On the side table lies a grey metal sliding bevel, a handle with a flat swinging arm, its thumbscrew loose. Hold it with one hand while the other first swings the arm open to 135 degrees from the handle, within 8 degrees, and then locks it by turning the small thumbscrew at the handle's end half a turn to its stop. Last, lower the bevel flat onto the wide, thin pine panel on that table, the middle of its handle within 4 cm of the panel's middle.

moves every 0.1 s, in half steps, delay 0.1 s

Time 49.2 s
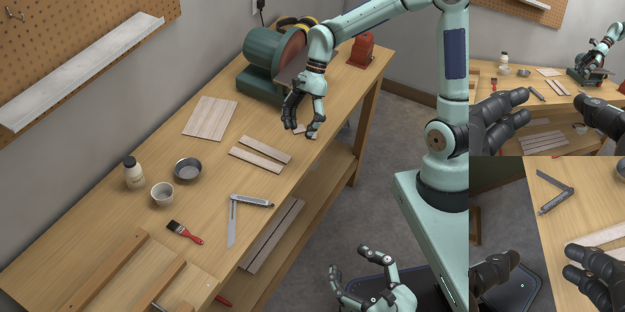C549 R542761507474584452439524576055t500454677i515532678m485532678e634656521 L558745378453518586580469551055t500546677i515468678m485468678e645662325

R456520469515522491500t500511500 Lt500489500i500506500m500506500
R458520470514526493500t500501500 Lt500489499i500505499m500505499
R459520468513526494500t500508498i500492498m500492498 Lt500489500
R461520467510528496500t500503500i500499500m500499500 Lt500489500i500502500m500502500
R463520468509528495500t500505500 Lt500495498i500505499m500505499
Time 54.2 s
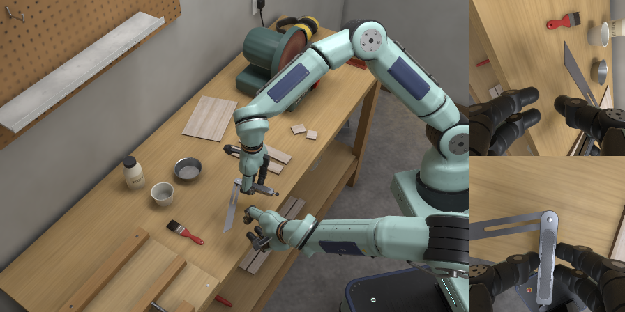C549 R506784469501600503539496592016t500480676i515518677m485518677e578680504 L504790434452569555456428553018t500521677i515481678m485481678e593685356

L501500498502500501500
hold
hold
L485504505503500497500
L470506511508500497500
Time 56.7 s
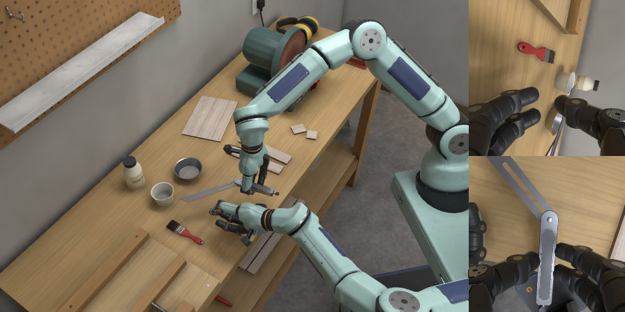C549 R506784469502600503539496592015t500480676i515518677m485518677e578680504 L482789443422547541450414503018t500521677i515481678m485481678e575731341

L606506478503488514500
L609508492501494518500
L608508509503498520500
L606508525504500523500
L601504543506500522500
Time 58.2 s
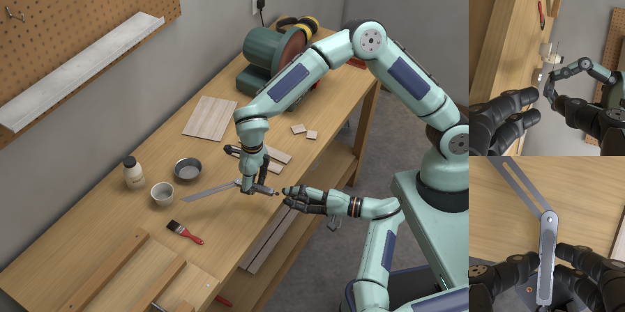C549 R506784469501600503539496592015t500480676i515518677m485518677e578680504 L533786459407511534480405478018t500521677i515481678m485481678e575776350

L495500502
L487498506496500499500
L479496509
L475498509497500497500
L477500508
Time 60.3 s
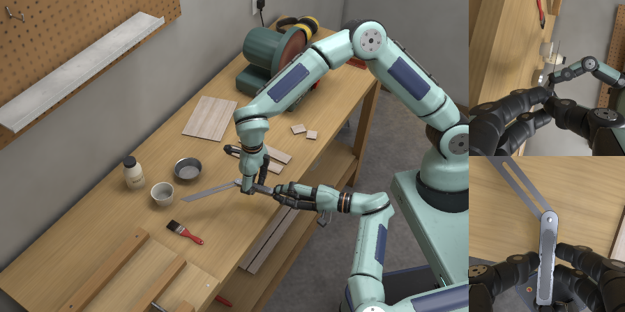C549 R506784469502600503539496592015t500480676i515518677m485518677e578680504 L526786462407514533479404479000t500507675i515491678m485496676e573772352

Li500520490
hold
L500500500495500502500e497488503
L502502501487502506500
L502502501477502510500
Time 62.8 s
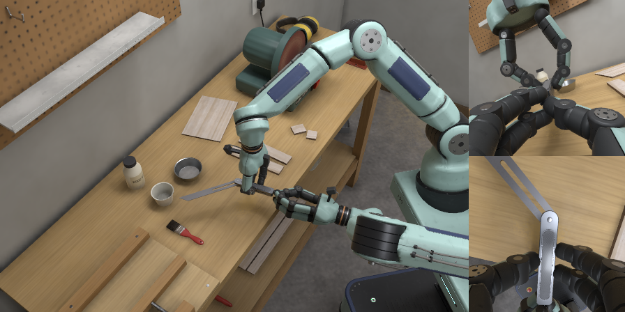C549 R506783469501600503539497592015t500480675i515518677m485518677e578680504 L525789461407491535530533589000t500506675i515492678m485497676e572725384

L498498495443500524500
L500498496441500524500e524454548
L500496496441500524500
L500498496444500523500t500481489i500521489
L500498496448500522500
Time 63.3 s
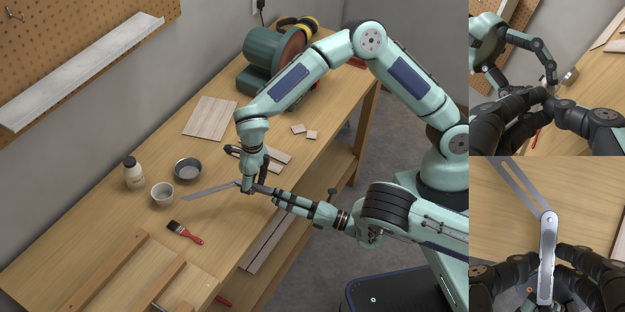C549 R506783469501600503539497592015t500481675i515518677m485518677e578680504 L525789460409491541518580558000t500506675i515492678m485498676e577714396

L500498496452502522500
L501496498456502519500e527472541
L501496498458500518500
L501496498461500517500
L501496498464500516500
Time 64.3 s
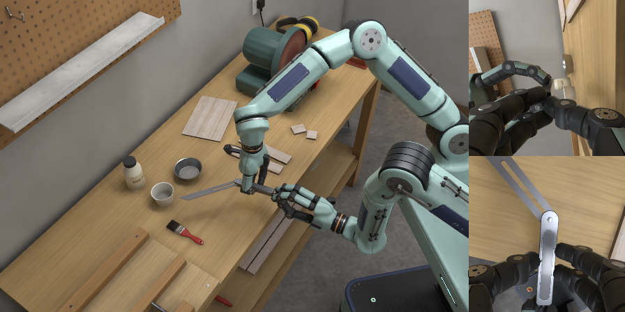C549 R506784469501600503539497592015t500481675i515518677m485518677e578680505 L524787459412495548490599491000t500507675i515490678m485498675e589703413

L502498501484500507500
L502498501490500504500e513494516
L501498498492500503500t500480490i500524488
hold
Lt500490496i500513495m500506497
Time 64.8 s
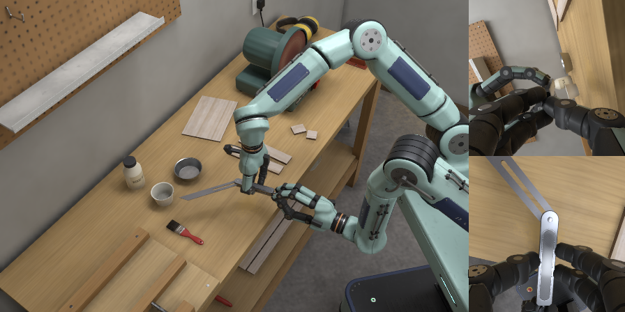C549 R506784469501600503539497592015t500481675i515518678m485518677e578680505 L525787459413496549485597480000t500507675i515490678m485498675e592701417

Lt500500499i500501500m500500501
Li500499500m500499500
Lt500500499
Lt500500499i500500499m500499499
Lt500501500i500500499m500499500
Lt500504500i500496499m500495500
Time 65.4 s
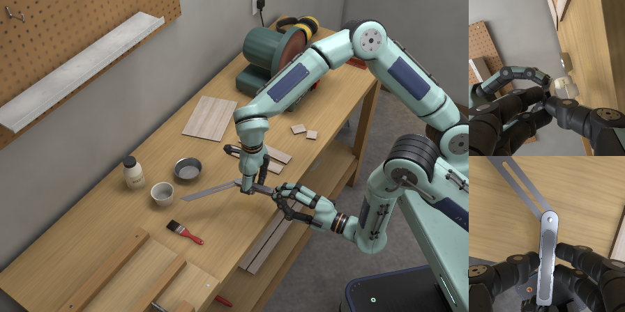C549 R506784469502600503539497592015t500480675i515518677m485518677e578680504 L525787458413496549485597480000t500510675i515487679m485496676e592701417

Lt500509501i500492499m500488501
Lt500509501i500492500m500487502
Lt500507501i500496500m500490502
Lm500494501
Lm500497501
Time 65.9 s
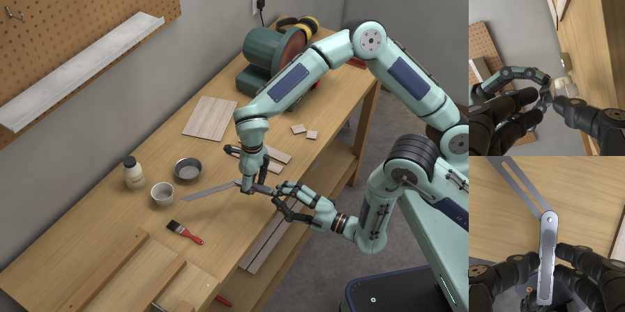C549 R506784469501600503539496592015t500480675i515518677m485518677e578680504 L525787458413496549485597480016t500520676i515480678m485483677e592701417

L504500500
L510500497
L516498493
L523498490
L526500489
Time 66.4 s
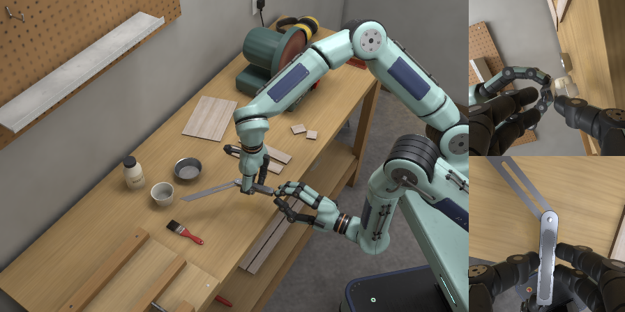C549 R506784469501600503539496592015t500480675i515518677m485518677e578680504 L527787458413497549485597480018t500520676i515480678m485481678e592701417

L521500491
L513500494
hold
hold
hold
R494496519500498504500 L515498491t500504500i500497500m500496500
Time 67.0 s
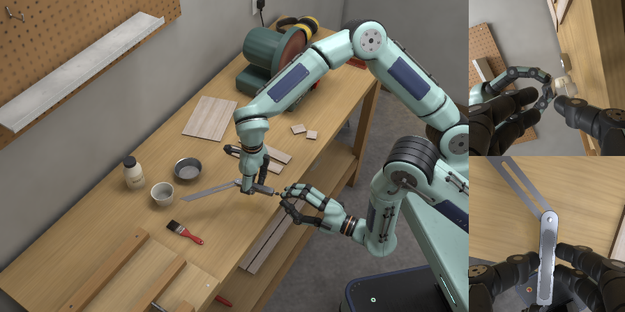C549 R506784469501600503539496592015t500480675i515518677m485518677e578680504 L531787456413497549485597480018t500520676i515480678m485481678e592700415

R487494542501494509500e515494528 L529494481t500508500i500493500m500492500
R478494571502490516500e522492541 L545492475t500510500i500490500m500490500
R470494589503488519500 L552492472t500510500i500490500m500489500
R468494601503488520500 L547492474t500507500i500493500
R466496605505486519500 L535494482m500496500
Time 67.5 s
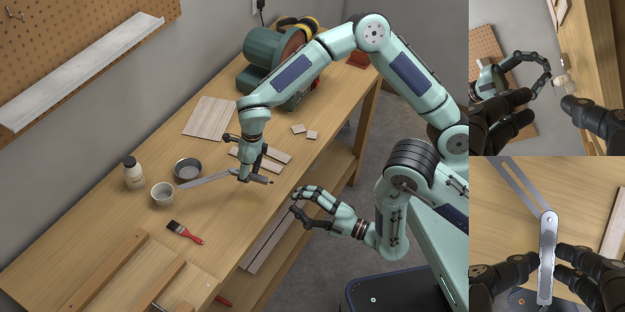C549 R501783482492600505533498594015t500480675i515518677m485518677e582679511 L539786451413497549485597480037t500531676i515471678m485471678e590699411

R465498609505486519500 L517498490
R464500606504486517500t500521491i500479491m500480492 L505500498
R464500606505488515500
R464502606507488514500e509516542
R463506608507488514500 Le503498508
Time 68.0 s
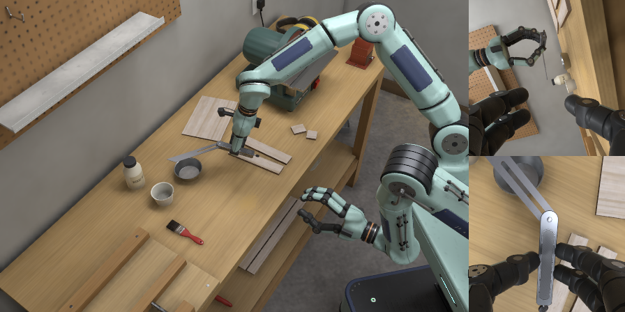C549 R492783508477597506523499597015t500480675i515518677m485518677e588679522 L544785449413497549485597480045t500534676i515467678m485467678e589700409

R466508607506488511500
R466508607507488509500
R465510604507488509500
R463512604508488507500
R464514606509490506500
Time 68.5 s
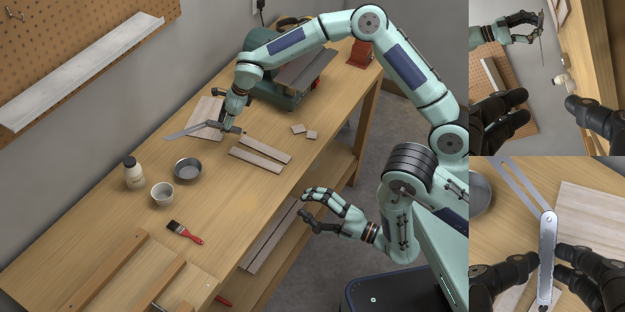C549 R482785539467594509511495599015t500480676i515518677m485518677e587686532 L544785449413496549485597480045t500534676i515467678m485467678e589700410

R465516602507490503500
R466516594507490503500e480560533
R475512574506492502500
R484508552506496502500
R490500524504498501500
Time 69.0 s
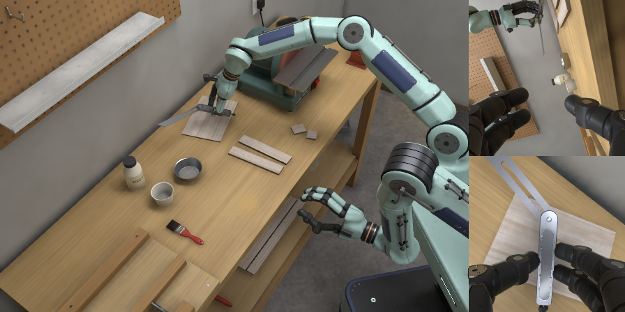C549 R473790565464593511501489599015t500480676i515518677m485518677e582701541 L544785449413497549485597480045t500534676i515467678m485467678e590700410

hold
hold
hold
hold
hold
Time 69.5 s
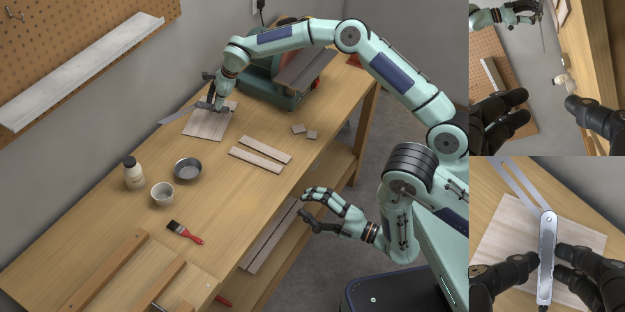C549 R471790568463592512501487599015t500480676i515518677m485518677e581703541 L544785449413496549485597480045t500534676i515467678m485467678e589700410

R501496498
hold
hold
hold
R498504499500500496500
R497512501500500489500
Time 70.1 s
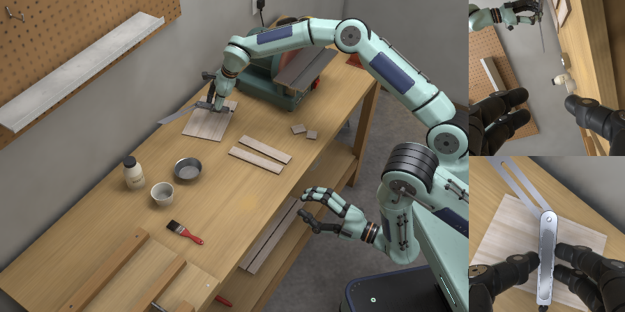C549 R471790568463592512501487599015t500480676i515518677m485518677e581702541 L544785449413496549485597480045t500534676i515467678m485467678e589700410

R496516500500500483500
R496518499501500481500
R496518499501500481500
R496518499500500483500
R496522499501500487500
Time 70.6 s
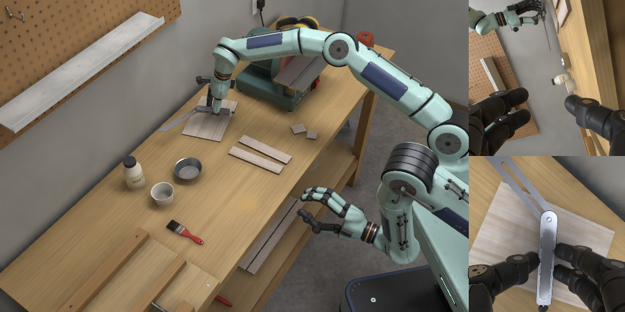C549 R471794568475596512499487599015t500480676i515518677m485518677e572712536 L544785449413497549485597480045t500534676i515467678m485467678e590700410

R499526497
R500524500501500496500
R502518501
R500512500
R500506500t500517494i500485494m500485495
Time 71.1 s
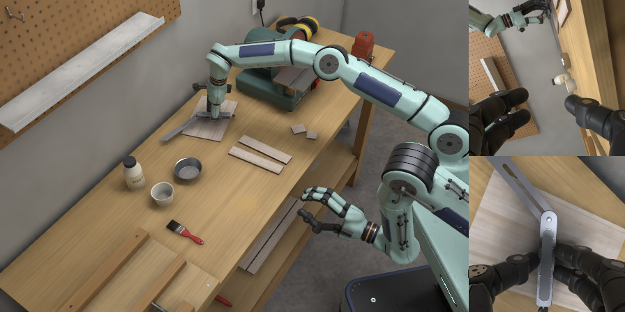C549 R471800568483598513498487599015t500480676i515518677m485518677e566720533 L544785449413496549485597480045t500534676i515467678m485467678e590700410

Rt500506498i500495498m500495498
Rt500499500i500501500m500501500
hold
Rt500499500
Rt500499500i500500499m500500499
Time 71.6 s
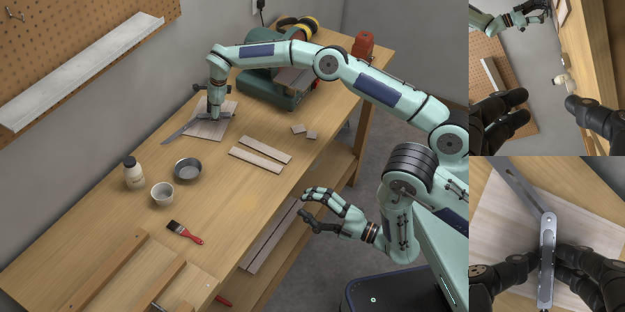C549 R471801568484598513498487599019t500479676i515520678m485520678e566720533 L544785449413496549485597480045t500534676i515467678m485467678e589700410

Rt500496500i500502499m500502499
Rt500492501i500507500m500507500
Rt500490501i500508500m500508500
Rt500489502i500505501m500505501
Rt500490502
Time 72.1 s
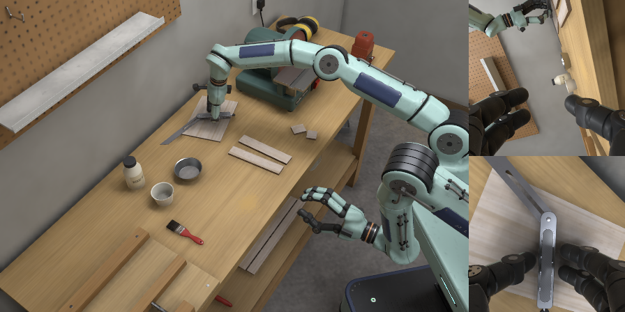C549 R471801568483598513498487599031t500474675i515527678m485527677e566720533 L544785449413496549485597480045t500534676i515467678m485467678e589700410

Rt500491502
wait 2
R502492494t500488501i500505500m500504500
R506476491t500484501i500508500m500508500
R510458491501500503500i500510500m500509500
R517450490502500505500t500499500
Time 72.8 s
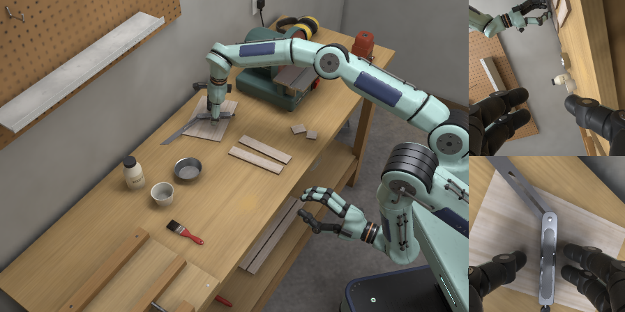C549 R471798567483598513498487599049t500460677i515532678m485531678e567718533 L544785449413497549485597480045t500534676i515467678m485467678e589700410

R523452490505500509500t500504500
R529460488506500513500t500505500i500501500
R532464485505500515500m500501500e562422518
R535462484507500516500
R539458483509500516500
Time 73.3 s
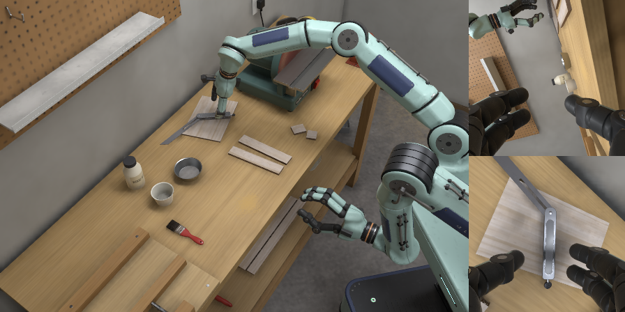C549 R476788565476596516499483599056t500459677i515538678m485537678e579699536 L544785449413496549485597480045t500534676i515467678m485467678e589700410

R542456480510500519500
R537462483507500516500
R529472486504500512500
R516486493
hold
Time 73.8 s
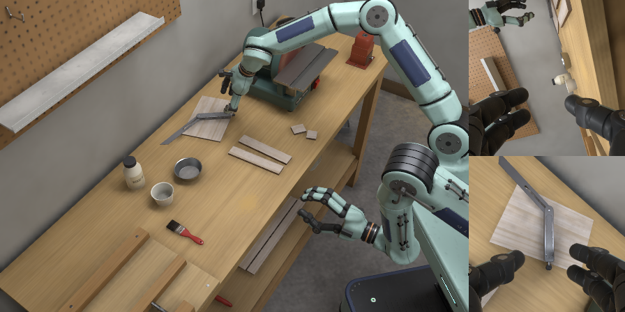C549 R486777560461589523502475597056t500460677i515538678m485538678e595681534 L544785449413496549485597480045t500534676i515467678m485467678e589700410

R500500500500500500500
hold
hold
hold
hold
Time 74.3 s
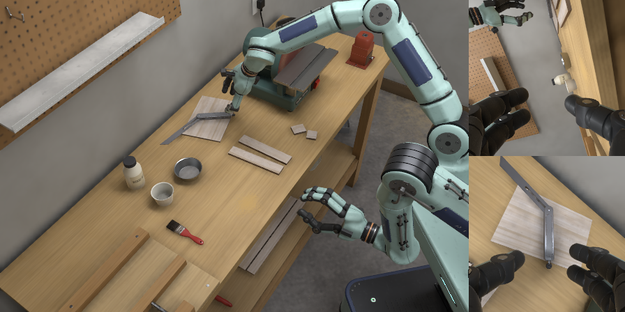C549 R487776560460588524503475597056t500460677i515538678m485538678e596680534 L544785449413496549485597480045t500534676i515467678m485467678e589700410

hold
hold
hold
hold
hold
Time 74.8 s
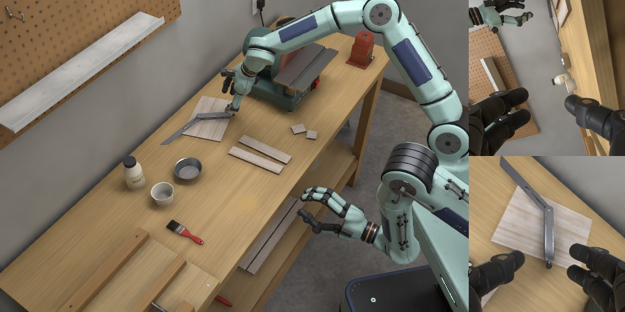C549 R487776560460588524503475597056t500460677i515538678m485538678e596680534 L544785449413496549485597480045t500534676i515467678m485467678e589700410

done
